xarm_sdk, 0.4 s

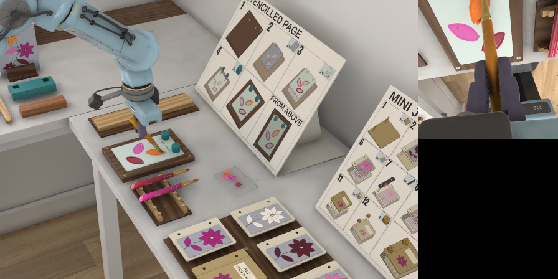R 578 59 98, 0 0 -100, -2 -100 0, 10. Camera 87 -1064 935, 42 70 -58, 86 -50 2
arm.set_servo_cartesian([577.6, 58.9, 98.0, -179.8, -0.2, -1.4])
arm.set_gripper_position(117)

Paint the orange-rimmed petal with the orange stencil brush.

arm.set_servo_cartesian([560.5, 65.7, 96.7, -179.9, 0.0, -1.5])
arm.set_gripper_position(0)
